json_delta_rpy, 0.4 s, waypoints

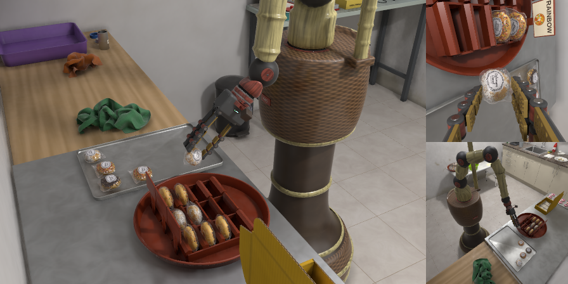R 579 258 103, 69 -5 -72, 71 -11 69, 44. Base. Camera 980 1226 778, -36 -77 -53, -91 43 -1

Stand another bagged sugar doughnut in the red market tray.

{"arm": {"position": {"x": 26.2, "y": 108.9, "z": 9.3}, "rotation": {"roll": -26.6, "pitch": 8.4, "yaw": 42.8}, "grip": 0.33}}
